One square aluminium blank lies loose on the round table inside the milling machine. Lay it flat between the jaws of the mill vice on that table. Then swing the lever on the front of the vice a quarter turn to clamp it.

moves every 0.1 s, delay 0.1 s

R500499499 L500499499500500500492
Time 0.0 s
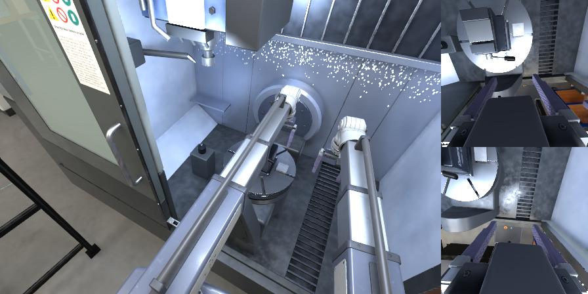C545 R602674387500600500587500451080e594611363 L564674433500600500587500451080e552611411

L506498504505499498500
L517497512512498495500
L524494518517497492500
L526491520519497491500
L525488520519497491500
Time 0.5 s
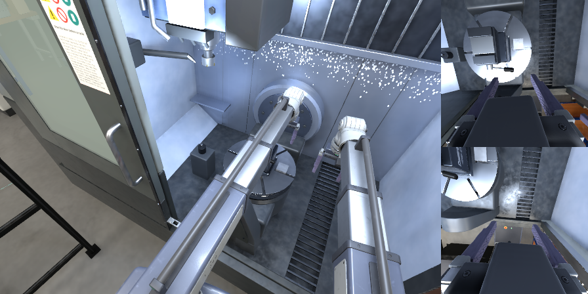C545 R602674387500600500587500451080e594611363 L572672440509598519589501454072e554611406

L525485519520497491500
L523481519520497491500
L523478517520497491500
L522475516519497491500
L521472515520497491500
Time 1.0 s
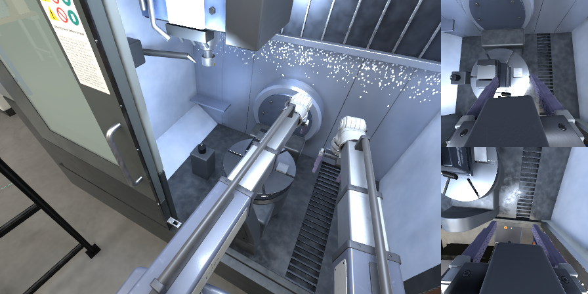C545 R603674387500600500587500451080e594611363 L584664449520584550591502460072e557611397

L519470513520497491500
L518467511520496491500
L516465509519496491500
L515464507519497491500
L511471504515498493500
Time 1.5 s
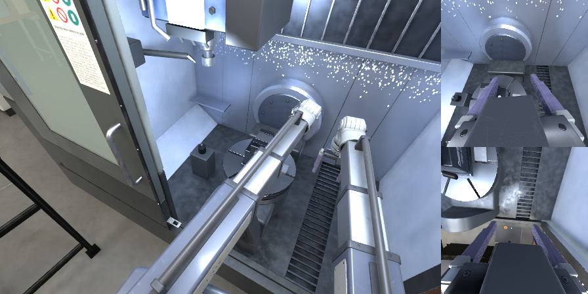C545 R603674387500600500587500451080e594611363 L593648455527559576594500466072e561611387

L505484501
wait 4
L499498499
hold
L498498499
hold
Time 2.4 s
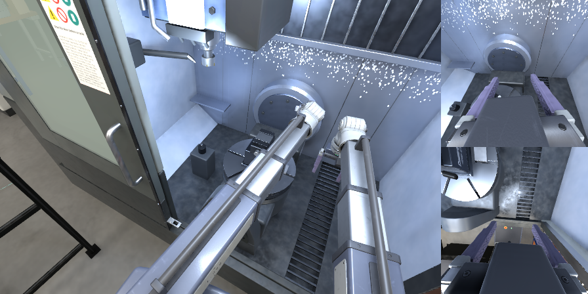C545 R603674387500600500587500451080e594611363 L594645455528553580594500466072e561611385

hold
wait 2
R499501499 L500500499
R499504499e500505500 L500504499e501505500
R499508499e500509500 L500508499e501509500
R500511500e500513500 L500511500e500513500
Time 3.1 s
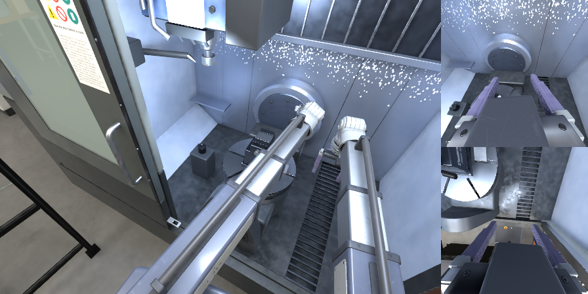C545 R602674387500600500587500451080e594611363 L594645455528553580594500467072e561611386

R500515500e500516500 L500514500e500516500
R500518499e500520500 L499518499e500520500
R500522499e500522499 L499522499e500522500
R500525499e500523500 L499524499e501523500
R499528499e500524500 L500527499e501524502
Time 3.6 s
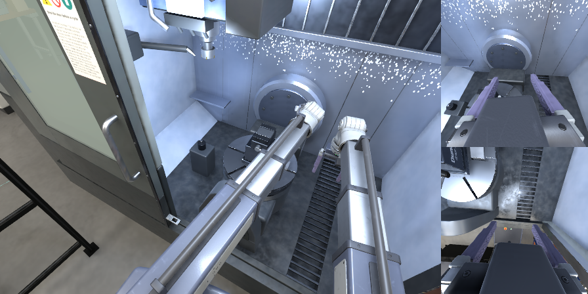C545 R603674387500600500587500451080e594611364 L594645455528554580594500467072e561611386

R499530499e500524500 L500529499e501524502
R499529499e500524500 L500528499501500500500e501524502
R500530500e500524500 L499526499e501524501
R500530500e500524500 L499526499e500524500
R500529499e500524500 L499526499e500524501
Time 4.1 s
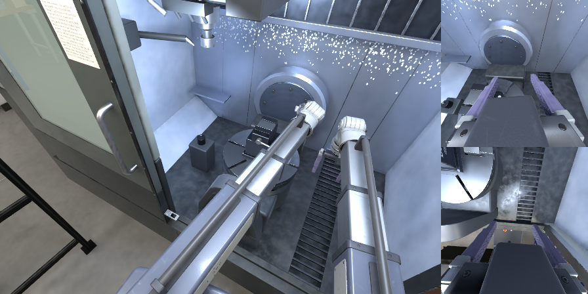C545 R602674387500600500587500451080e594611364 L594646455528555579594500467072e561611386

R500529499e500524499 L500525500e500524501
R500530499e500524500 L500526500e501524501
R500530499e500524500 L500526499e501524501
R499530499e500524500 L499526499e500524500
R499531499e500524500 L499526499e500524500
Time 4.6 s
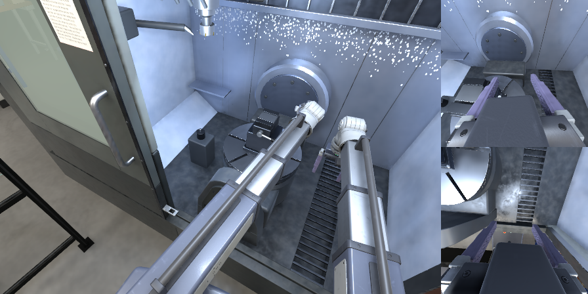C545 R603674387500600500587500451080e594611363 L594646455528555579594500467072e561611386

R499529500e500524500 L500525499e500524500
R500529500e500524500 L500525499e500524500
R500530500e500524500 L500526499e500524500
R500530499e500524500 L499526499e500524501
R500531499e500524499 L499527499e500524501
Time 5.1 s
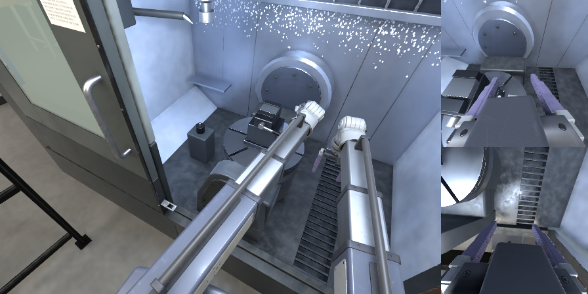C545 R602674387500600500587500451080e594611364 L594646455528555579594500467072e561611386

R500529499e500524499 L500525499e500524500
R499529499e500524500 L500525500e501524500
R499530499e500524500 L500525500e500524500
R499529500e500524500 L499525499e500524500
R500529500e500524500 L499525499e500524500
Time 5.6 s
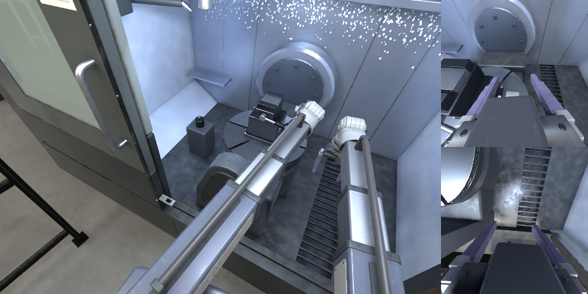C545 R602674387500600500587500451080e594611363 L594645455528555579594500467072e561611386

R500529499e500524500 L500525499e500524500
R500530499e500524499 L500527500e501524501
R500529499e500524500 L500526499e501524500
R500529500e500524500 L500525499e500524500
R500529499e500524500 L500525499e500524500
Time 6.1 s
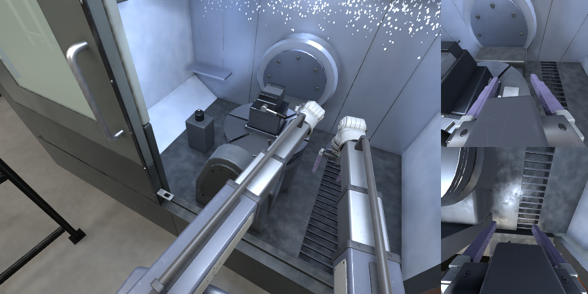C545 R602674387500600500587500451080e594611363 L594646455528555579594500467072e561611386

R499529499e500524500 L500525499e500524500
R499529499e500524500 L499526499e500524501
R499530500e500524500 L499527499e500524501
R500530500e500524500 L499526500e500524501
R500530500e500524500 L500525500e501524501
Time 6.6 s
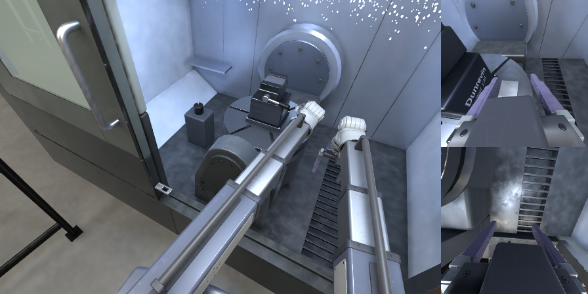C545 R602674387500600500587500451080e594611363 L594646455528555579594500466072e561611386

R500528499e500524500 L500524500e500524500
R500526499e500524500 L500522499e500524499
R500521499e500523500 L500518499e499523498
R500516500e500517500 L500514499e500517498
R500509500e500511500 L500509499e500511500
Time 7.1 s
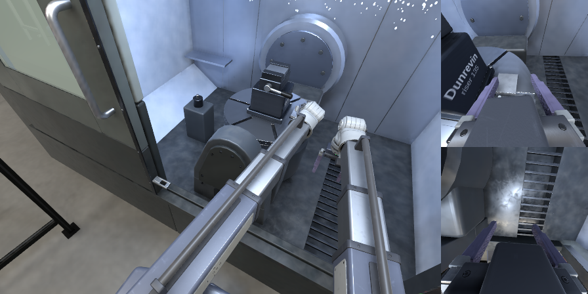C545 R602674387500600500587500451080e594611363 L594645455528553580594500467072e561611386

R499505499e500506500 L500505499e500506500
R499501499
hold
hold
hold
L496498507501504500500
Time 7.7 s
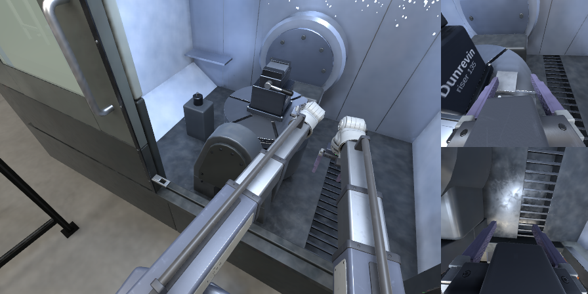C545 R602674387500600500587500451080e594611363 L594645455528553580594500467072e561611385

L492498515501508500503
L490503518498509501500
L493510514494508502500
L496514508492504503500
L498515502492502504500
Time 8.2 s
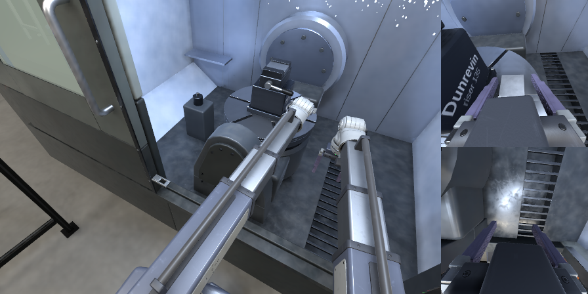C545 R602674387500600500587500451080e594611363 L591647462536557574590500456075e555611396

L499510499494500503500
hold
hold
L500498500500500500473
hold
hold
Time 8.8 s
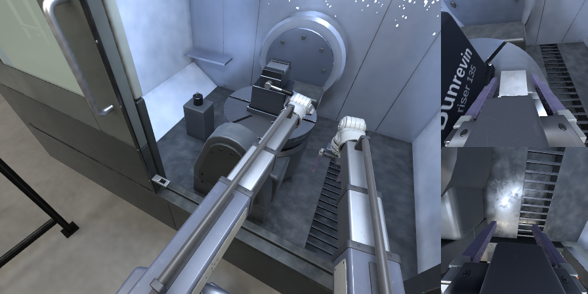C545 R602674387500600500587500451080e594611363 L591651462535563569590500455075e556611398

hold
hold
hold
hold
hold
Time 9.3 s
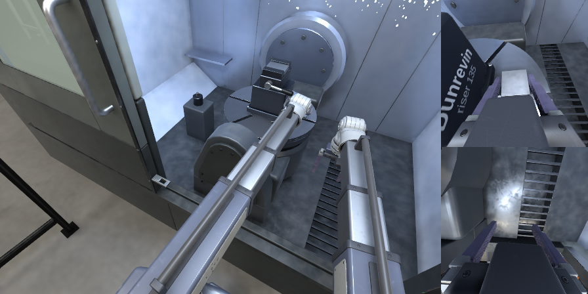C545 R602674387500600500587500451080e594611363 L591651462535563569590500455059e556611398

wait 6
L504492497503496499500
L507488495506492498500
L510488493506488498500
L509492493503487499500
L506496496501491499500
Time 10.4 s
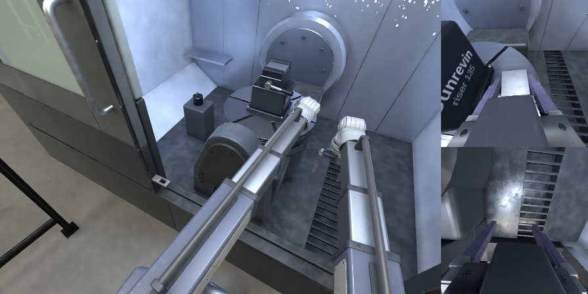C545 R602674387500600500587500451080e594611363 L594648460526558577595500469059e563611392

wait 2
L500498499
hold
R500497499 L500497499
R500494500e500495500 L500493499e500495500
R500488500e500490500 L500488499e500490499
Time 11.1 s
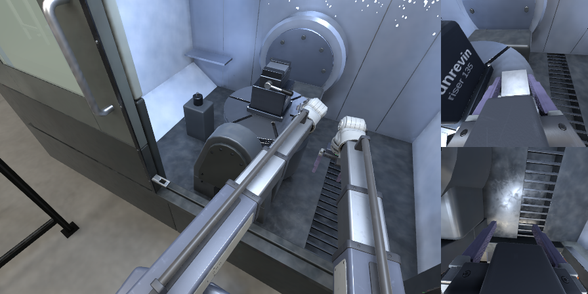C545 R602674387500600500587500451080e594611363 L595647460523558578596500471059e565611391

R500482499e500484500 L500481499e500484499
R500476499e500479499 L499476499e500479499
R500472499e500476500 L499471499e500476498
R499467500e500475500 L499467499e499475497
R499468499e500476500 L500467499e500476497
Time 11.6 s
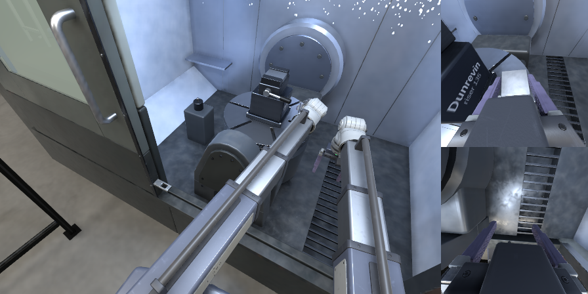C545 R602674387500600500587500451080e594611363 L595647460524557579596500472059e565611390

R499467499e500476500 L500469499e500476498
R500468499e500476500 L500471500e500476499
R500468500e500476500 L500472500e500476500
R500468500e500476500 L499472499e500476500
R500468499e500476500 L499471499e500476499
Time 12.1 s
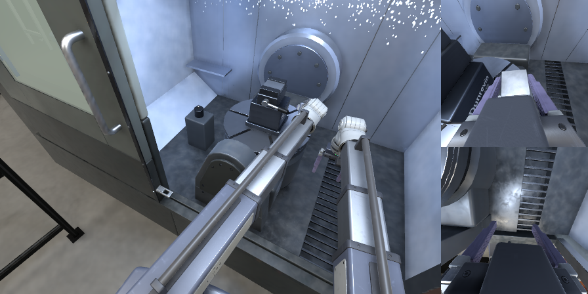C545 R602674387500600500587500451080e594611364 L595647460524556579596500471059e565611390

R500468499e500476499 L499471499e500476499
R500468499e500476500 L500471499e500476500
R499468499e500476500 L500471499e500476499
R499468499e500476500 L500471499e500476499
R499468499e500476500 L500471499e500476499
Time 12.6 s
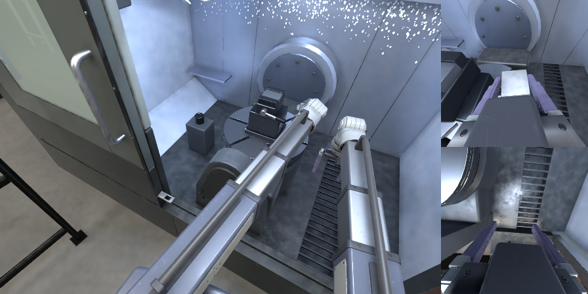C545 R602674387500600500587500451080e594611363 L595647460524556579596500471059e565611390

R500469500e500476500 L499471499e500476500
R500468500e500476500 L499471499e500476499
R500469499e500476500 L499472500e500476500
R499472499e500476499 L500475500e501476501
R499478499e500479500 L500480499e501479502
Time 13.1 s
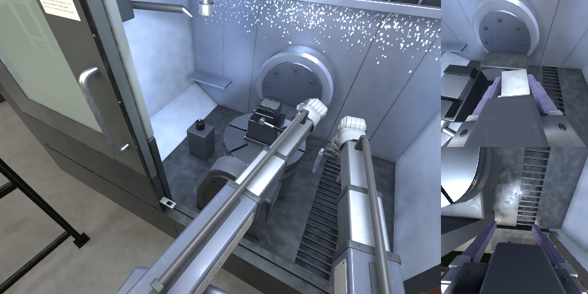C545 R602674387500600500587500451080e594612363 L595647460524557579596500471059e565612390

R500486500e500487500 L500487499e501487501
L499495499500500500500
R500499499
hold
L500498499
